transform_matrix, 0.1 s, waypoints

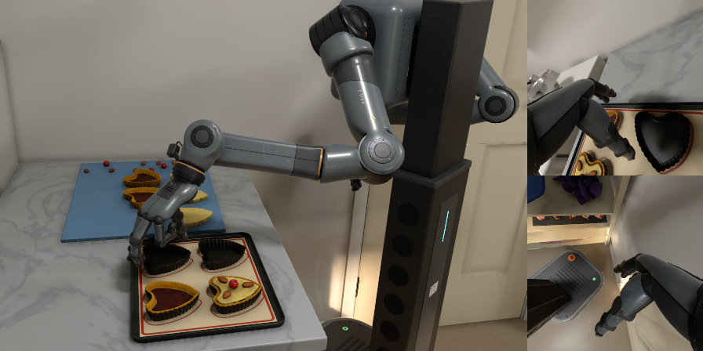R 152 -183 782, -54 4 -84, 83 20 -52, 96, tips 17 -13 122, 29 106 123, 6 107 125, -18 107 121. L 125 665 902, 0 0 -100, 3 -100 0, 96, tips 17 12 122, 29 -106 124, 6 -106 125, -13 -41 67. Base. Camera -616 1225 1432, 60 -70 -38, -75 -67 4
right matrix: -0.143 0.832 -0.536 0.152 0.979 0.197 0.043 -0.183 0.142 -0.518 -0.843 0.782; gripper: 0.096; thumb: 0.017 -0.013 0.122; index: 0.029 0.106 0.123; middle: 0.006 0.107 0.125; ring: -0.018 0.107 0.121
left matrix: 1.000 0.026 -0.004 0.125 0.026 -1.000 0.000 0.665 -0.004 -0.001 -1.000 0.902; gripper: 0.096; thumb: 0.017 0.012 0.122; index: 0.029 -0.106 0.124; middle: 0.006 -0.106 0.125; ring: -0.013 -0.041 0.067
base: 0.000 0.000 0.000

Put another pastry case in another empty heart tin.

right matrix: -0.141 0.840 -0.524 0.151 0.980 0.194 0.047 -0.183 0.141 -0.507 -0.850 0.782
left matrix: 0.997 -0.077 0.000 0.154 -0.077 -0.997 -0.002 0.653 0.000 0.002 -1.000 0.903
base: 0.001 0.000 0.000
